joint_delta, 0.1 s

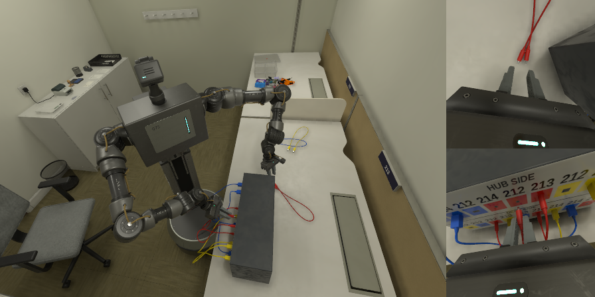R joints 68 14 -111 109 -18 -53 -80, 463 73 137, 49 54 -69, 74 -67 0, 11. L joints 64 75 -105 120 -44 -34 -49, 360 450 82, 24 3 -97, 15 -99 1, 27. Torso joints 809. Base. Camera 925 -137 1127, -63 31 -71, 52 85 -9

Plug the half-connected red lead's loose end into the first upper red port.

R500500500500500501500489 L502498501501496500504500 B500500500
